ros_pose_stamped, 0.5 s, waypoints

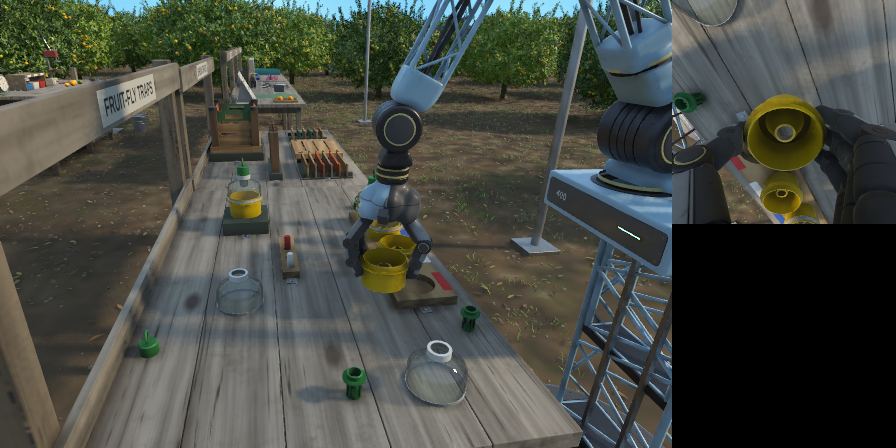R 576 22 107, 1 0 -100, 92 -39 1, 88, tips 0 -57 176, 30 47 178, 0 54 178, -30 46 178. Base. Camera 758 779 518, -10 -92 -39, -100 10 1
pose: {position: {x: 0.5760, y: 0.0219, z: 0.1073}, orientation: {x: 0.834, y: 0.551, z: 0.004, w: 0.003}}
gripper: {position: 0.0882}
thumb: {thumb_x: 0.0000, thumb_y: -0.0571, thumb_z: 0.1757}
index: {index_x: 0.0303, index_y: 0.0469, index_z: 0.1776}
middle: {middle_x: 0.0000, middle_y: 0.0544, middle_z: 0.1779}
ring: {ring_x: -0.0303, ring_y: 0.0457, ring_z: 0.1777}
base: {forward: 0.0000, left: 0.0000, turn_left: 0.000}

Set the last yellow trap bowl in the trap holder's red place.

pose: {position: {x: 0.4968, y: -0.0359, z: 0.0845}, orientation: {x: 0.834, y: 0.551, z: 0.004, w: 0.003}}
gripper: {position: 0.0735}
thumb: {thumb_x: 0.0000, thumb_y: -0.0471, thumb_z: 0.1755}
index: {index_x: 0.0303, index_y: 0.0425, index_z: 0.1772}
middle: {middle_x: 0.0000, middle_y: 0.0407, middle_z: 0.1772}
ring: {ring_x: -0.0303, ring_y: 0.0426, ring_z: 0.1777}
base: {forward: -0.0002, left: 0.0000, turn_left: 0.000}
